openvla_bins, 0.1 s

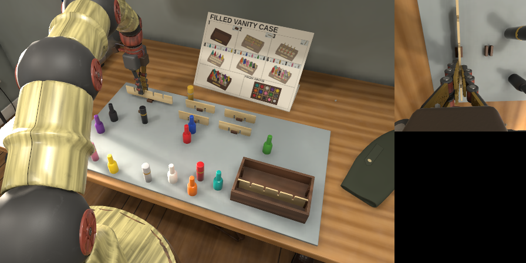R -222 -168 1217, 2 69 72, -36 68 -64, 3. Base. Camera 820, -1 -69 -72

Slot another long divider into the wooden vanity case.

131 118 115 128 128 128 0 128 128 128
